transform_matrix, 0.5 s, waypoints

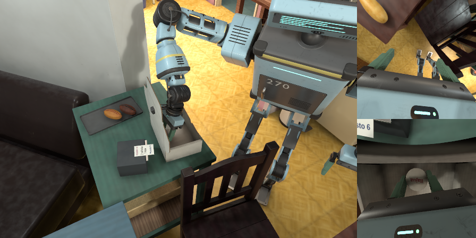R 464 -395 36, 27 -15 -95, -47 -88 0, 50. L 435 249 169, 0 0 -100, 0 -100 0, 110. Base. Camera 1035 -4 856, -60 -34 -72, -50 87 0
right matrix: 0.839 -0.471 0.273 0.464 -0.447 -0.882 -0.147 -0.395 0.310 0.001 -0.951 0.036; gripper: 0.050
left matrix: 1.000 0.000 0.000 0.435 0.000 -1.000 0.000 0.249 0.000 0.000 -1.000 0.169; gripper: 0.110
base: 0.000 0.000 0.000

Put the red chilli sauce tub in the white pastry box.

right matrix: 0.839 -0.471 0.273 0.464 -0.447 -0.882 -0.147 -0.395 0.310 0.002 -0.951 0.037; gripper: 0.063
